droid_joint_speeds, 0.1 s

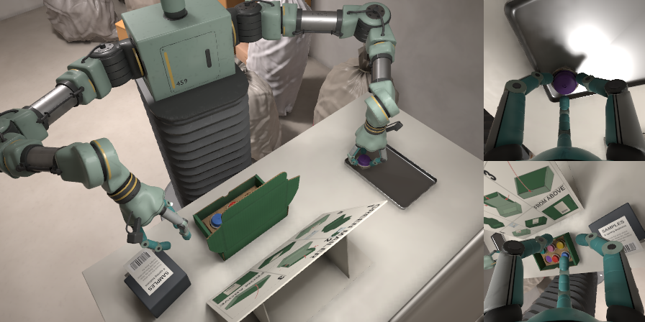R joints 102 54 -87 101 -108 86 -20, 562 -230 251, 33 33 -88, -64 -60 -47, 42, tips 0 -29 147, 25 15 147, -25 14 147. L joints 94 61 -113 97 -117 88 33, 470 407 35, -4 5 -100, 92 40 -1, 43, tips 0 29 146, 25 -15 147, -26 -15 147. Torso joints 354. Base. Camera 960 -227 937, -58 24 -78, 44 89 -5

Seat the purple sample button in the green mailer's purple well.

[0.00, 0.00, 0.00, 0.00, 0.00, 0.00, 0.00, 0.70, 0.000, 0.000, 0.000, 0.000, 0.000, 0.000, 0.000, 0.000, 0.000, 0.00, 0.00, 0.00, 0.00, 0.00, 0.00, 0.00, 0.73, 0.000, -0.041, 0.000, -0.047, 0.017, 0.008, 0.040, 0.019, 0.000, 0.000, 0.000, 0.000, 0.00]
